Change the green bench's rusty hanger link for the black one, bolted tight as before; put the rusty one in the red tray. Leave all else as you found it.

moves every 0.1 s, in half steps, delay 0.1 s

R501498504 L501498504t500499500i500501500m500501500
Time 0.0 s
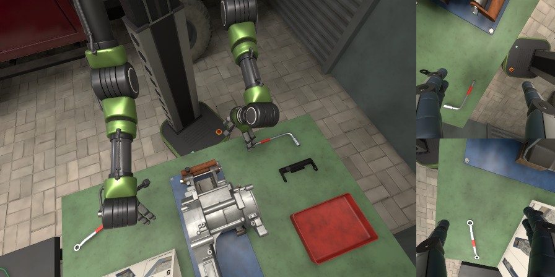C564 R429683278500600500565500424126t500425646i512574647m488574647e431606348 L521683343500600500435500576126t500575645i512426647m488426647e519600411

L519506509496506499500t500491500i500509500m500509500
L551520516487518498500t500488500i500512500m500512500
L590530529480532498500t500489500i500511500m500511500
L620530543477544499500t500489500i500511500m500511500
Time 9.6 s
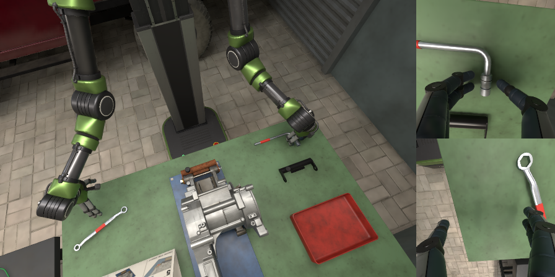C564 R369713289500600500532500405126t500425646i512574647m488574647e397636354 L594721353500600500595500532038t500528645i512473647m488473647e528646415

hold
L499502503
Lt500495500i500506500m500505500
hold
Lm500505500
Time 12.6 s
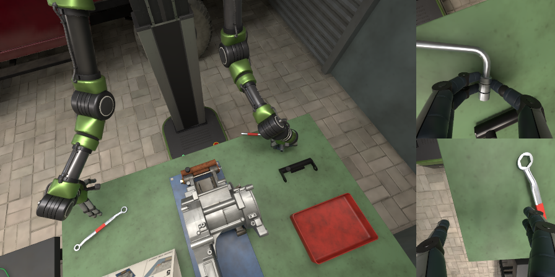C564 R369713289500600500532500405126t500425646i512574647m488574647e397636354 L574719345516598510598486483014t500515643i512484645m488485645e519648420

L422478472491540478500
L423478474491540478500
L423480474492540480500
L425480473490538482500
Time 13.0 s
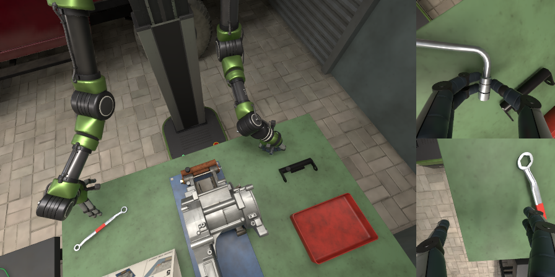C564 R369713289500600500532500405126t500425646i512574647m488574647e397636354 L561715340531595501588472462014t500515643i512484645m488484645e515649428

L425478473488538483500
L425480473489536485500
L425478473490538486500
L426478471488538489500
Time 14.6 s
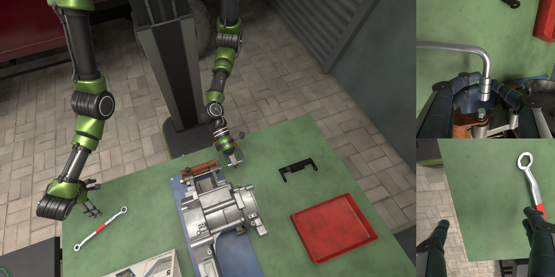C564 R369713289500600500532500405126t500425646i512574647m488574647e397636353 L516704319528586458528451418014t500515643i512484645m488484645e515649440

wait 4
L503498501
hold
L503498503
hold
hold
hold
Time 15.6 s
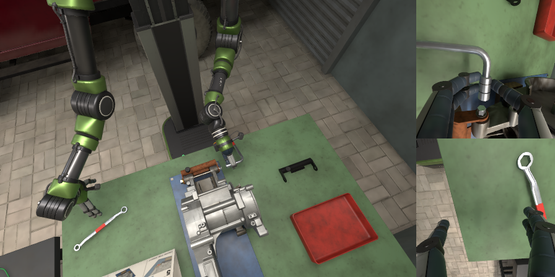C564 R369713289500600500532500405126t500425646i512574647m488574647e397636353 L515704319528586458528451418014t500515643i512484645m488485645e515649440

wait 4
L494500502499494503500
L489500504498488507500
L480502504497484511500
L478502505497480511500
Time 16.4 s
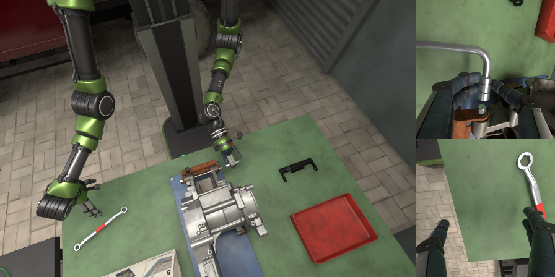C564 R369713289500600500532500405126t500425646i512574647m488574647e397636353 L514704319528587459532451419014t500515643i512484645m488485645e515649439

L478502505497482511500
L484500503499486509500
L488500502
L490498501499496503500
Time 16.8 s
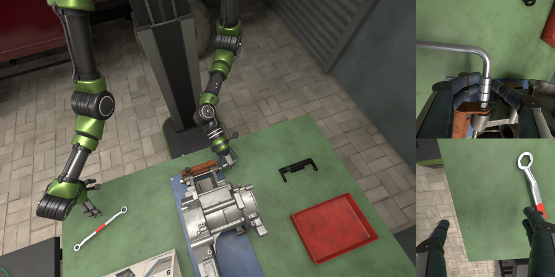C564 R369713289500600500532500405126t500425646i512574647m488574647e397636353 L510705320526588460543453423014t500515643i512484645m488485645e514649437

L492498500
L494498500
hold
hold
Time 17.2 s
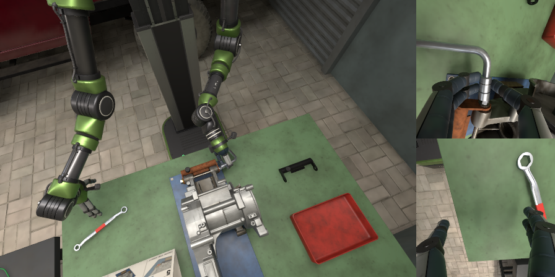C564 R369713289500600500532500405126t500425646i512574647m488574647e397636353 L509705319526588460544453424014t500515643i512484645m488484645e514649436

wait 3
L498496501
Lt500479490i500519492m500518492
hold
hold
L498496501
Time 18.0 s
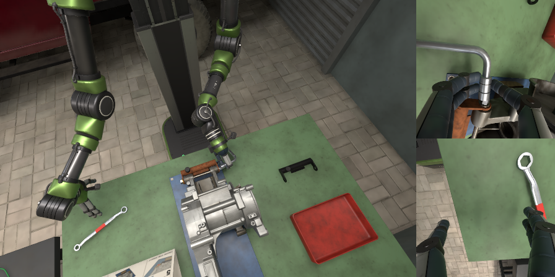C564 R369713289500600500532500405126t500425646i512574647m488574647e397636353 L509705319526588460544453424014t500515643i512484645m488485645e514649436

L496496501
hold
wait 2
L497496497
L500496494
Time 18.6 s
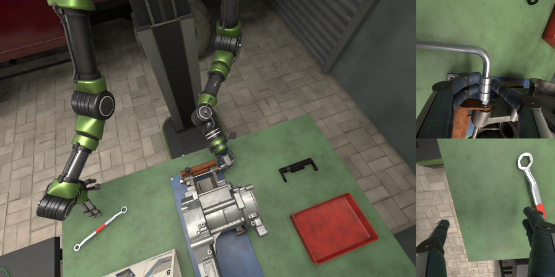C564 R369713289500600500532500405126t500425646i512574647m488574647e397636353 L509705319526588460544453424014t500515643i512484645m488485645e514649436

L500498492
L500496492
L499496496500500500500
L497492497
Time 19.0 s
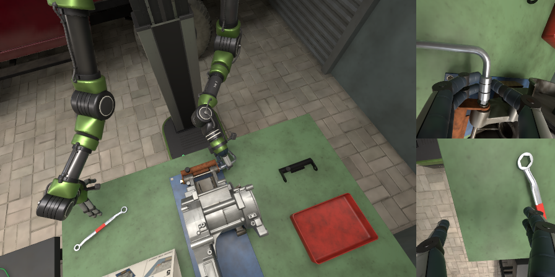C564 R369713289500600500532500405126t500425646i512574647m488574647e397636353 L509705318526588461544453424014t500515643i512484645m488485645e514649435

L499494496501506497500
L498496494502514493500
L498494494501520491500
L498492494501520489500
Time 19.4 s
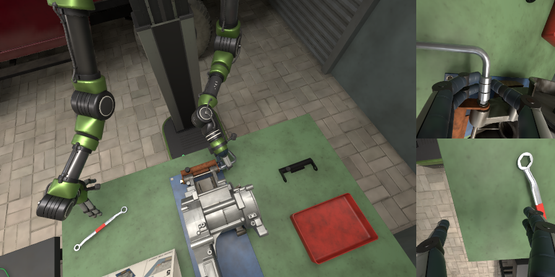C564 R369713289500600500532500405126t500425646i512574647m488574647e397636353 L509705318526588461541453422014t500515642i512484645m488485645e514649435

L497492497501518491500t500479491i500521491
L499496498501514491500
hold
L501498502
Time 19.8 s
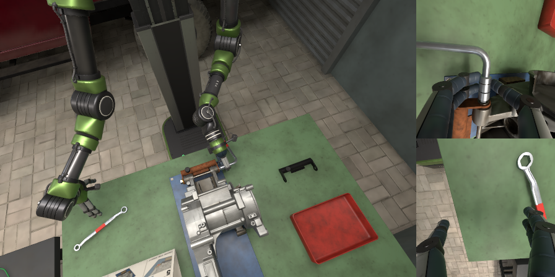C564 R369713289500600500532500405126t500425646i512574647m488574647e397636353 L508704317527587459530452417014t500515643i512484645m488484645e514649436

hold
L501498502500502500500
hold
L501498502
